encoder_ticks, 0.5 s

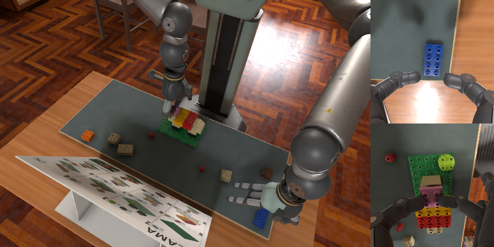R joints 100 9 -110 96 -70 8 -4, 490 3 105, 0 1 -100, -100 -2 0, 17, tips 0 -19 129, 23 77 145, 0 16 131, -23 77 145. L joints 95 33 -125 54 -64 22 23, 657 385 57, 0 0 -100, 5 100 0, 30, tips 0 25 129, 23 -103 129, 0 -23 130, -23 -102 130. Torso joints 674. Base. Camera 922 233 688, -55 -23 -80, -45 89 5
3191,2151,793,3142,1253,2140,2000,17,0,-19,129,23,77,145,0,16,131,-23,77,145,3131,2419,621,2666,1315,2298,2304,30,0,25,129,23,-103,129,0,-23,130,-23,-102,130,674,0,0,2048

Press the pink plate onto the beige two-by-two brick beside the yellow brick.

3180,2157,791,3131,1262,2147,1986,2,0,-12,125,23,77,145,0,4,124,-23,77,145,3130,2418,621,2664,1316,2299,2303,30,0,24,129,23,-103,129,0,-23,130,-23,-103,129,674,0,0,2048
